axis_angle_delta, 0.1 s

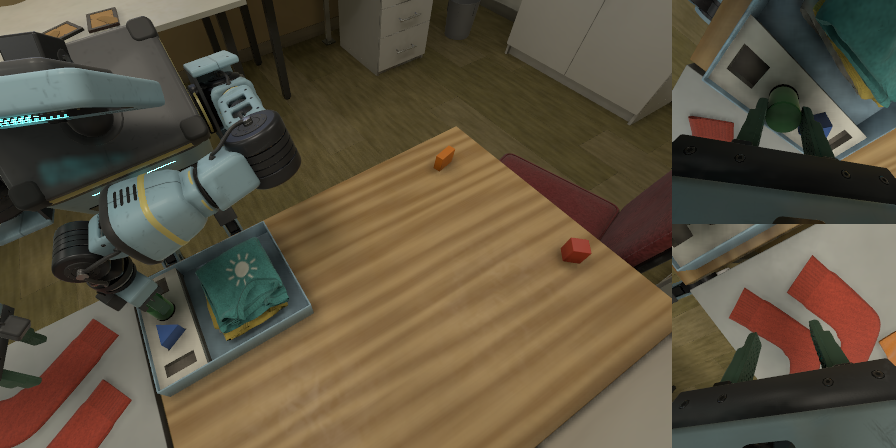R 437 -251 913, 0 0 -100, 98 -18 0, 59. L 396 -78 836, 0 1 -100, 87 50 0, 38. Base. Camera 814 141 1456, -51 24 -83, 51 86 -6

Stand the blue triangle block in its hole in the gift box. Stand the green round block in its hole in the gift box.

right position: 0.0 0.0 0.0
left position: 0.1 0.0 -0.4; rotation: -0.18 -0.78 -0.61 0.3; gripper: 2.8
